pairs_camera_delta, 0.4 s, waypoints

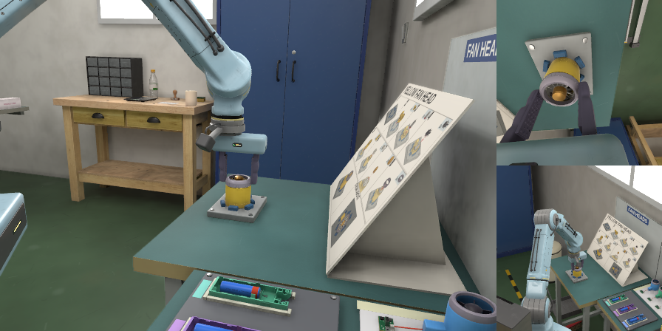R -45 20 762, -4 96 27, -99 -8 15, 51. Base. Camera 298, 3 -96 -27

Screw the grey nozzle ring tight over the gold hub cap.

position x=+14 y=-2 z=+18 rotation rx=-1.7 ry=+49.2 rz=+13.6 grip=-4 | base forward=+0 left=+0 turn_left=+0.0
